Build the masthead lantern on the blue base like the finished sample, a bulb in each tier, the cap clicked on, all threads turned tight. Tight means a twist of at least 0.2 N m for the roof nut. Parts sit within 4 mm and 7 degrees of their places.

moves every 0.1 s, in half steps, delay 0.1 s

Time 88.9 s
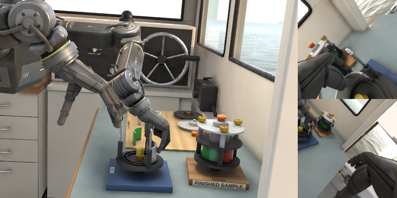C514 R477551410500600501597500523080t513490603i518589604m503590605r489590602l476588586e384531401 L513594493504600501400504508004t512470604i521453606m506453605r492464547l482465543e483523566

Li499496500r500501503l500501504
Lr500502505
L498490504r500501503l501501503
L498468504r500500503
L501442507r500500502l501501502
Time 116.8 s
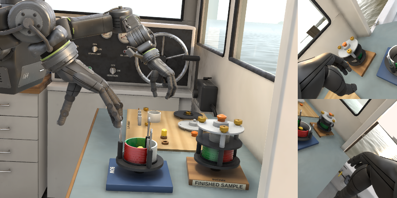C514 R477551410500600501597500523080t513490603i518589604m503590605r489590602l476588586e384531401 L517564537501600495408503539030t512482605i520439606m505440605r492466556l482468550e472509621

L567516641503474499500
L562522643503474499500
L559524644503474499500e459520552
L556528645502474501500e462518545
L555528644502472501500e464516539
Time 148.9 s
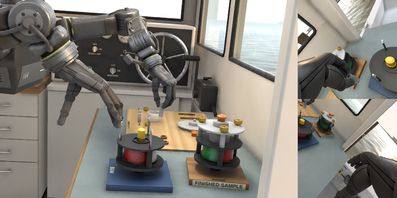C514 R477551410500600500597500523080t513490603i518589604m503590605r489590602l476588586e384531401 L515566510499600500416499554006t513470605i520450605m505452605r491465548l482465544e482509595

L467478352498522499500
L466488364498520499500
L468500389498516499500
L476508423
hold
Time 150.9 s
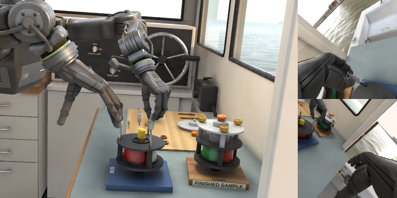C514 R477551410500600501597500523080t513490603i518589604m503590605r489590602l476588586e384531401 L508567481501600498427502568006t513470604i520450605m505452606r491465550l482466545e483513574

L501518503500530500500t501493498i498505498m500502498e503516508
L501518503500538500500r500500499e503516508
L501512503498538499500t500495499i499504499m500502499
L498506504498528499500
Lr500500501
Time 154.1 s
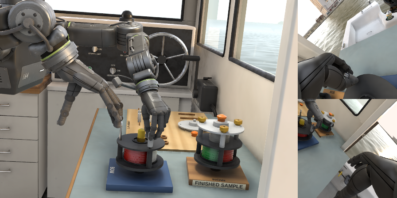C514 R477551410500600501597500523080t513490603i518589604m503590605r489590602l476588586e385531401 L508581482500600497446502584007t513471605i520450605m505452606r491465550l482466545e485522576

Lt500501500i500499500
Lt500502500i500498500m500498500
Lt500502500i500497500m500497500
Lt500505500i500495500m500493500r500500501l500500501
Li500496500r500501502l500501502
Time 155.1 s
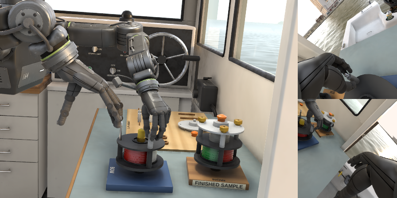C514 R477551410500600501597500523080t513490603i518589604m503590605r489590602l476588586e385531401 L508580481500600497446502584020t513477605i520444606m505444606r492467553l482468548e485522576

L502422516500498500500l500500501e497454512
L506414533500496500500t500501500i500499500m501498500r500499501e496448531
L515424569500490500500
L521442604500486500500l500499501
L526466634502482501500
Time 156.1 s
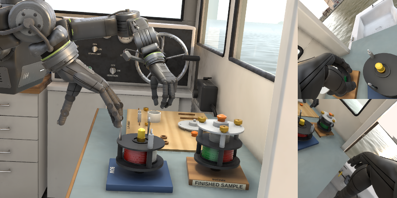C514 R477551410500600501597500523080t513490603i518589604m503590605r489590602l476588586e384531401 L515565514501600498433502574022t513478604i520443606m506443605r492466555l482467550e479512608

L509526660502474501500
L505530660502474501500e437518615
L499532658502474501500e430520610
L493534657502474501500e421518606
L489536656502472501500
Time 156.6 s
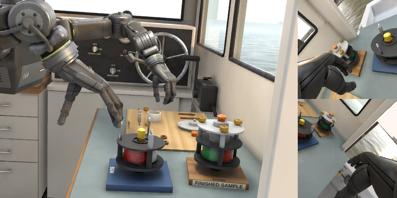C514 R477551410500600501597500523080t513490603i518589604m503590605r489590602l476588586e384531401 L516570541501600498423502564022t513478604i520443606m506443605r492466555l482467550e470515626

L485538656502472501500
L483538655502472501500
L479540654502474501500
L473542652502474501500
L470542650502474501500
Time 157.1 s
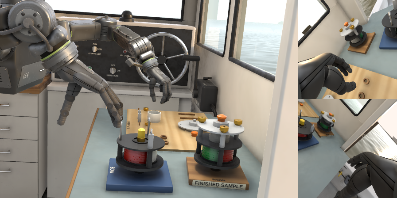C514 R477551410500600501597500523080t513490603i518589604m503590605r489590602l476588586e385531401 L514577570501600499413501549022t513478604i520443606m506443605r492466555l482467550e453520644

L465542650502474501500
L462544649502476501500
L458546647502476501500
L454548646502478501500
L453550643502478501500
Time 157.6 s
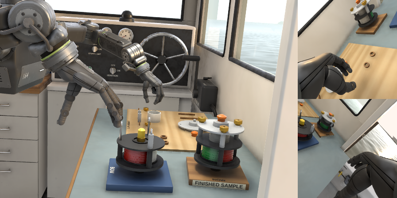C514 R477551410500600501597500523080t513490603i518589604m503590605r489590602l476588586e385531401 L508585598501600499406501534022t513478604i520443606m506443605r492466555l482467550e431526655

L452550636502480501500
L456548616502482501500e419512507
L463542593e435512505
L475528559500492500500
hold
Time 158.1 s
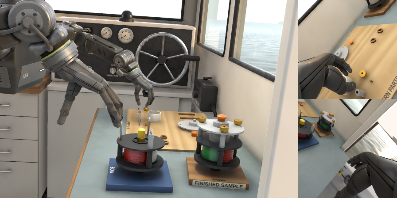C514 R477551410500600500597500523080t513490603i518589604m503590605r489590602l476588586e385531401 L500594622500600500403500522022t513478604i520443606m506443605r492466555l482467550e413528658

L493508512
hold
L497500501
hold
hold
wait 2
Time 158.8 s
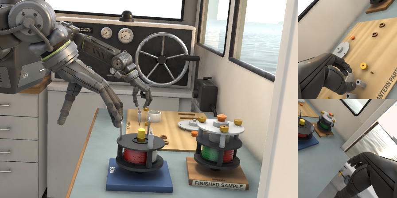C514 R477551410500600500597500523080t513490603i518589604m503590605r489590602l476588586e385531401 L499596626500600500402500521022t513478604i520443606m506443605r492466555l482467550e410529659

L499498497
hold
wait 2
L497516501
L496534500500498500500
L495546502
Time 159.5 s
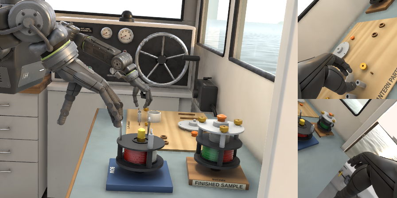C514 R477551410500600500597500523080t513490603i518589604m503590605r489590602l476588586e385531401 L499597625500600500402500521022t513478604i520443606m506443605r492466555l482467550e411529659

L496548500t500498500i500504500m500503500
L496542500t500495500i500506500m500505500
L496536500i500506500
L497524501t500496500i500506500m500505500
L497514501t500496500i500506500m500505500
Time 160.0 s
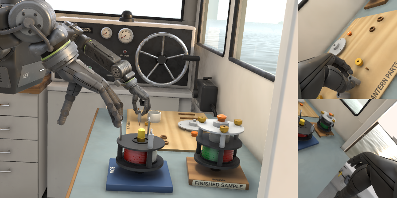C514 R477551410500600500597500523080t513490603i518589604m503590605r489590602l476588586e385531401 L498606625500600500402500520012t513473604i520450606m506448605r492466555l482467550e414529658

Lt500496500i500506499m500505500
Lt499501500i499507499m500505500
Lt500496499i499503499m499501499
Lt501491497i499503498m499502498r500500498l500500498
L497500501499500502500i499502499l501500498
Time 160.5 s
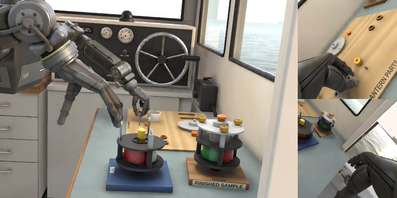C514 R477551410500600500597500523080t513490603i518589604m503590605r489590602l476588586e385531401 L498607625500600500402500520008t513474605i520455606m505452605r492466555l482467550e415529658

Lt501490497i499504499m500503499r500500497
Ll501500498
L498498499500500500500t501492498i499506498r500500498
L500496500r500500498l500500498
L500476500
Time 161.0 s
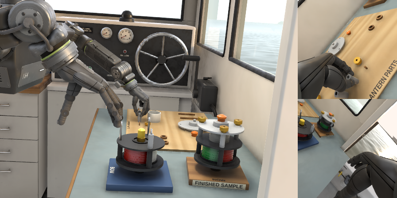C514 R477551410500600500597500523080t513490603i518589604m503590605r489590602l476588586e385531401 L498607625500600500402500520006t513471604i521454606m505451605r492466552l483467547e415529658

L501454498r500500498l500500498
L507436483500504500500
L515432463500508500500
L529432432500514500500r500499498l500499499
L540434404500518500500
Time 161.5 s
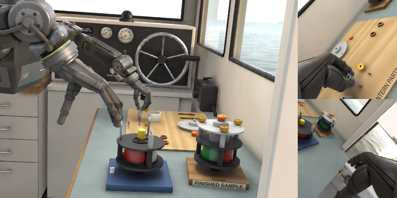C514 R477551410500600500597500523080t513490603i518589604m503590605r489590602l476588586e385531401 L500598623500600500402500522006t513471604i521454606m505451605r492466550l482467545e413529658

L547434383500522500500
L548438370500524500500
L544442364500526500500
L539444360500528500500e609476463
L535446359499530497500e609472457
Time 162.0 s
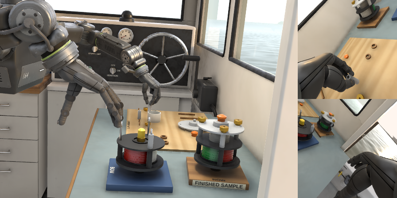C514 R477551410500600500597500523080t513490603i518589604m503590605r489590602l476588586e385531401 L509585598499600501407499537006t513471604i521454606m505451605r492465549l482466544e432526655

L530448356498530499500e610464449
L525450357498530499500e606468444
L520452354500530500500e605466436
L513452354500530500500e602468428
L508454352498532499500e594468425
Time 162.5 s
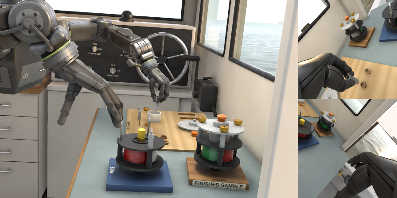C514 R477551410500600500597500523080t513490603i518589604m503590605r489590602l476588586e385531401 L514577573499600501415499553006t513471604i521454606m505451605r492465549l482466544e449521647

L501456353498532499500e589466418
L495458351498532499500
L488460352498530499500
L483462350498530499500
L476464351498528499500
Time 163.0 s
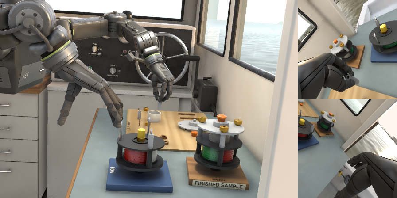C514 R477551410500600500597500523080t513490603i518589604m503590605r489590602l476588586e384531401 L515569545499600501428499569006t513471604i521454606m505451605r492465549l482466544e466515631

L471468351498526499500e561476391
L466472353499526497500
L464480359498524499500
L465492381498520499500
L471504410498514499500
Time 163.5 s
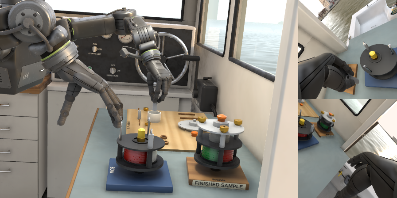C514 R477551410500600500597500523080t513490603i518589604m503590605r489590602l476588586e385531401 L509564515500600501442499581006t513471604i521454606m505451605r492465549l482466544e479510607

L479508446
L487506473
hold
hold
hold
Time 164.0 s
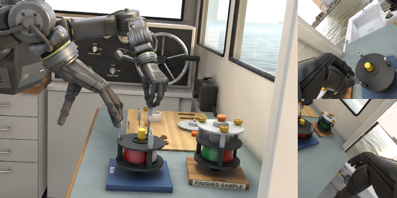C514 R477551410500600500597500523080t513490603i518589604m503590605r489590602l476588586e385531401 L507565508500600500444500583006t513471604i521454606m505451605r492465549l482466544e481511601

hold
hold
hold
L498500506
hold
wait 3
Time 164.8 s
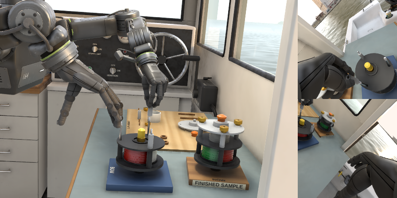C514 R477551410500600501597500523080t513490603i518589604m503590605r489590602l476588586e385531401 L507565508500600500444500583006t513471604i521454606m505451605r492465549l482466544e481511602

L497498503
L495500502499502497500t503492497i498505498m500504498r500499499l500499500
hold
L497504503
L497508503
L497512503501504498500t501492498m500503499
L497514503501506498500
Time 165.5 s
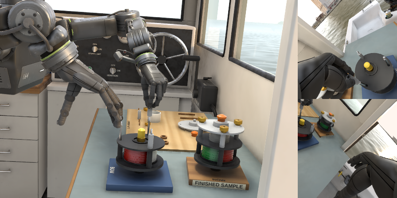C514 R477551410500600501597500523080t513490603i518589604m503590605r489590602l476588586e385531401 L506566508501600500445501584006t514471604i521454606m505452605r492464548l482465544e481512602

L498514504501510498500e502502496
L498514504500516500500
L498518504500524500500
L498520504499532502500
L499520502500538500500t499492498m500502499
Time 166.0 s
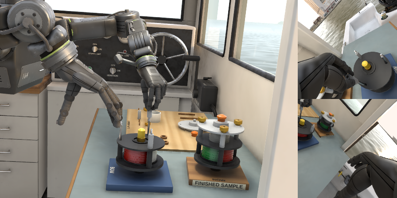C514 R477551410500600501597500523080t513490603i518589604m503590605r489590602l476588586e385531401 L506568508502600500453501588006t514472604i520454605m505452605r492464548l482465544e481513602

L499516502500536500500
hold
L498506504
hold
hold
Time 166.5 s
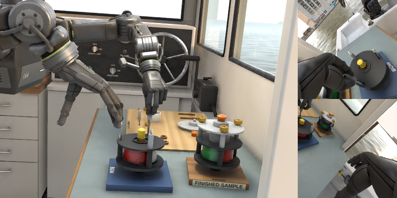C514 R477551410500600501597500523080t513490603i518589604m503590605r489590602l476588586e385531401 L506571508502600500469501595006t513472604i520455605m506451605r492464548l482465544e481516603

hold
Lt501491497i499503499m500504498
L499510502
L499532502
L497546501
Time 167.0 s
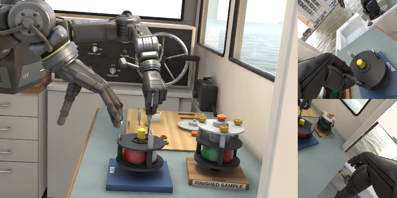C514 R477551410500600501597500523080t513490603i518589604m503590605r489590602l476588586e384531401 L506571508502600499470501595006t513471604i520454605m506450605r492464548l482465544e481516603

L497550503
L498544504
L498534504e502512494
L499524502
hold
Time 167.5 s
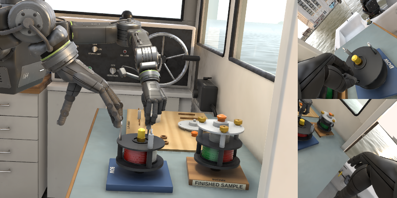C514 R477551410500600501597500523080t513490603i518589604m503590605r489590602l476588586e384531401 L506580508502600499470501595006t513471604i520454606m506450605r492464548l482465544e482520602

hold
hold
hold
hold
Lt500496499i499502499m500503499
Lt499500500i500501500m500501500
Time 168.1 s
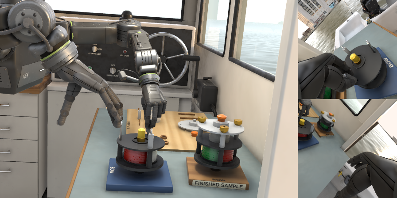C514 R477551410500600501597500523080t513490603i518589604m503590605r489590602l476588586e384531401 L506581508502600499470501595006t513471604i520454606m506450605r492464548l482465544e482521602

Lt500501500i500499500m500499500
Lt500501500i500498500m500498500
Lt500502500i500497500m500497500
Lt500503500i500497500m500497500
Lt500504500i500492500m500497500r500500501l500500501
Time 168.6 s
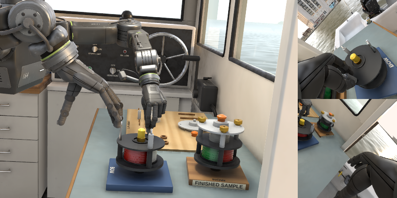C514 R477551410500600501597500523080t513490603i518589604m503590605r489590602l476588586e384531401 L506581508502600500470501595012t513474604i520451606m506448605r492464548l482465544e482521602

Li500494500r500500503l500500502
Lt500501500r500501503l500502504
Lm499499500r500503504l500501503
L497484503r500502503
L497460503r500501503l500500501
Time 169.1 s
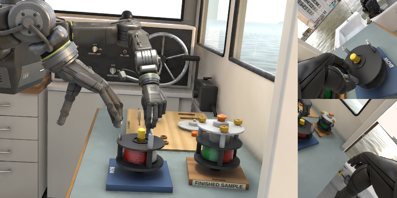C514 R477551410500600501597500523080t513490603i518589604m503590605r489590602l476588586e384531401 L506581508502600499470501595019t513477604i521445606m506445605r492466551l482467547e482521602

L499434508r500499503l501501502
L503416519
L510416543500498500500t499502500i499499499m500498500
L519430579499496502500l500500501e473472565
L526452613499494502500m500499500
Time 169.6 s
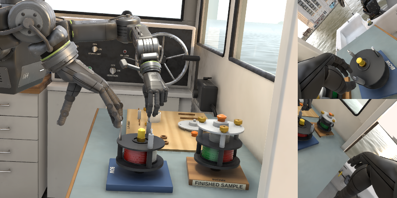C514 R477551410500600501597500523080t513490603i518589604m503590605r489590602l476588586e384531401 L507570510502600499469501595019t513477604i520445606m505445605r492466555l482467550e481516605

L529476638499492502500i500499500
L528494651500492500500
L525508653500492500500
L520516654502492501500e435524599
L516524654502490501500e428524595
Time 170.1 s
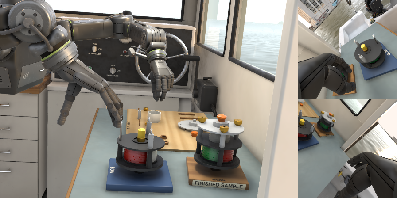C514 R477551410500600501597500523080t513490603i518589604m503590605r489590602l476588586e385531401 L512565534502600499465502594022t512478604i520443605m505443605r492466555l482467550e472516623

L511530656501490503500e424522588
L504534656502490501500e420522582
L501534654502490501500
L494538654502490501500
L489540651502490501500
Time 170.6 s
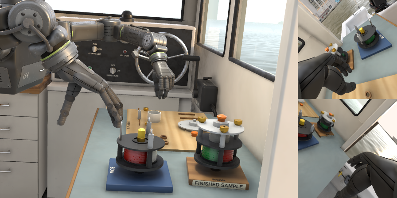C514 R477551410500600501597500523080t513490603i518589604m503590605r489590602l476588586e385531401 L515570562501600499459501591022t512478604i520443605m505443605r492466555l482467550e458521640

L484542652499490502500
L479542649500490500500
L474544650502490501500
L471546648502490501500
L465548646502490501500
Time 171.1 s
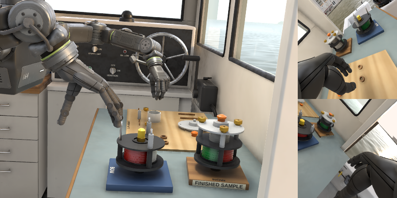C514 R477551410500600501597500523080t513490603i518589604m503590605r489590602l476588586e385531401 L512578591501600499453501588022t512478604i520443605m505443605r492466555l482467550e441526651

L461550644502490501500
L456552642502492501500
L452552640502492501500
L449554637500492500500
L451552623500492500500
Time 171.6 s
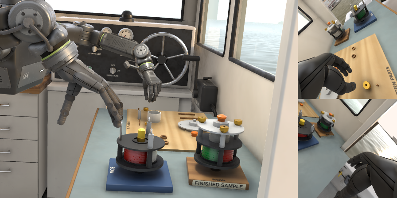C514 R477551410500600501597500523080t513490603i518589604m503590605r489590602l476588586e385531401 L506588618500600500448500586022t512478604i520443605m505443605r492466555l482467550e426527657

L456550601
L468538571502496501500
L480524542
hold
hold
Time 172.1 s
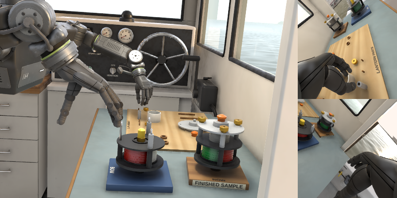C514 R477551410500600500597500523080t513490603i518589604m503590605r489590602l476588586e385531401 L498597636500600499445501584022t512478604i520443605m505443605r492466555l482467550e419527658

hold
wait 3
L497498497
hold
hold
hold
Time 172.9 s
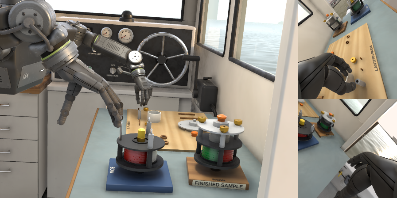C514 R477551410500600500597500523080t513490603i518589604m503590605r489590602l476588586e385531401 L498597637500600500445500584022t512478604i520443605m505443605r492466555l482467550e418527658

L498500499
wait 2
L498516499
L497530501
L497542501
L497542501t500497500i500502500m500503500
